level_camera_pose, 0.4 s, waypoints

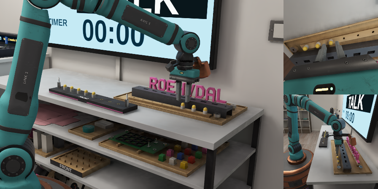R 175 354 1306, 0 100 0, -80 0 60, 29. Base. Camera 416, 1 25 97, 100 -3 0
R544588576500600500420500560029 B500500500

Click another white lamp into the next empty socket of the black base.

R544596577
